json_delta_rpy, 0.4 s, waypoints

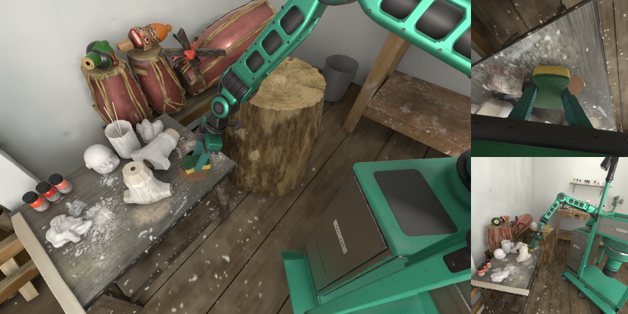R 586 603 21, -8 43 -90, -98 -18 0, 49. Camera 55 494 733, 61 -4 -79, -7 -100 0

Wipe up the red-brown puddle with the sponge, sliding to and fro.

{"arm": {"position": {"x": -9.0, "y": 24.4, "z": -0.9}, "rotation": {"roll": 0.4, "pitch": 0.1, "yaw": -0.4}, "grip": 0.37}}
